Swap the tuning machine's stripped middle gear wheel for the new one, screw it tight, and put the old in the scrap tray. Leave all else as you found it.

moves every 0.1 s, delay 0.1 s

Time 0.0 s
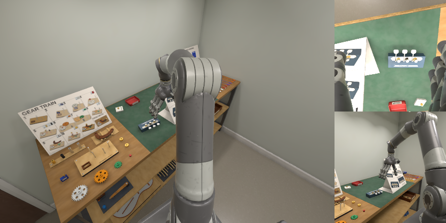C540 R497633417500600500415500447152t500408676i530590678m500590678r470590678e516537324

hold
Ri500503499r500503499
Ri500513494r500513494
Ri500520490r500520490
Ri500527483r500527483
Ri500521485r500521485
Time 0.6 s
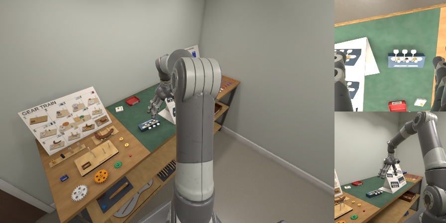C540 R497633417500600500415500447152t500407676i530610668m500590678r470610668e516537324

Ri500514489r500514489
Ri500507494r500507494
hold
Rt500501500m500499500
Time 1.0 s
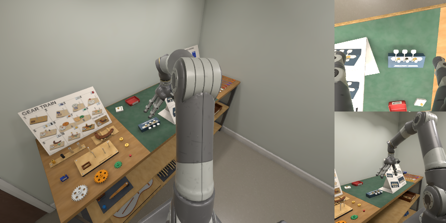C540 R497633417500600500415500447152t500407676i530624657m500590678r470624657e516537324

R500498499500504500500t500509500m500491500
R500495499500511500500t500512500m500488500
R499492498500518500500t500511499m500489499
R499490497500523500500t500509499m500490499
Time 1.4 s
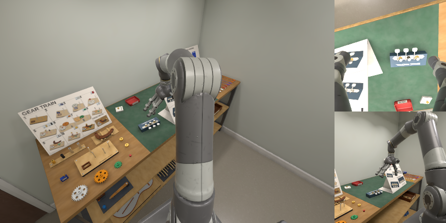C540 R497631416500600500408500461136t500419676i530625657m500578678r470625657e515536323

R500488496500526500500t500507500m500489500
R500486496500529500500t500507500m500488500
R499486496500530500500t500507500m500488500
R499487496500530500500t500507500m500488500
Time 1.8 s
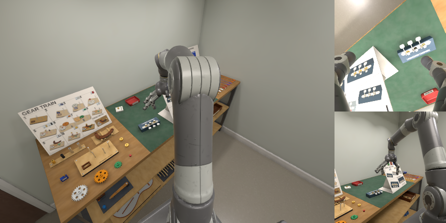C540 R497626415500600500400500504113t500427676i530625657m500564678r470625657e513534320

R499487496500530500500t500508500m500488500
R499486496500529500500t500508499m500488500
R499487496499529500500t500509500m500488497
R500487496499530500500t500509499m500488491
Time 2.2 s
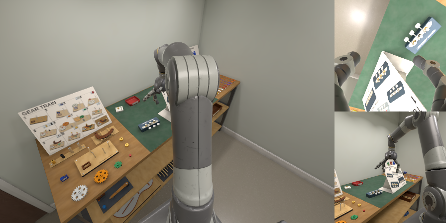C540 R496620413500600500413500549090t500436676i530625657m500549677r470625657e512533317

R499487496500530500500t500510500m500487485
R500486496500530500500t500510500m500488486
R499486496500530500500t500510500m500489491
R500487497500530500500t500511494m500490496
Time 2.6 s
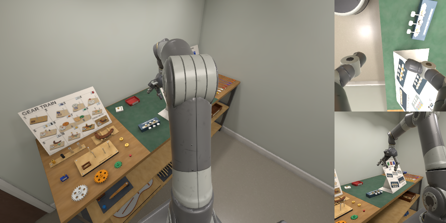C540 R496613411500600500445500584062t500447676i530625657m500532661r470625657e510532314

R499487496499529500500t500512489m500490499
R499486496500529500500t500512485
R499487496500530500500t500513487m500495500
R499487496500529500500t500510492m500495500
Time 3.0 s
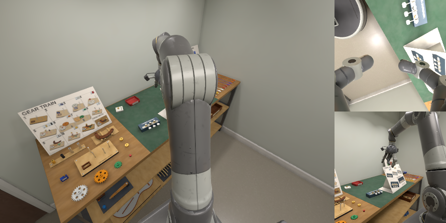C540 R496607409500600500489500599036t500463661i530625657m500523660r470625657e509531312

R500488497500527500500t500507497
R500490497499523500500t500505500
R500493498500516500500t500505501
Rt500507500
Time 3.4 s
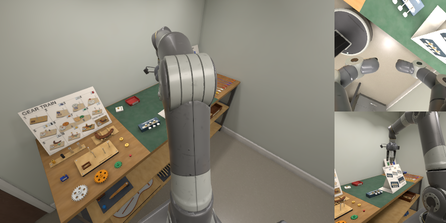C540 R496603408500600500524500597025t500471658i530625657m500519660r470625657e509531310

hold
Rt500505500
Rt500501499m500498499
Rt500503500m500501500 B500500496
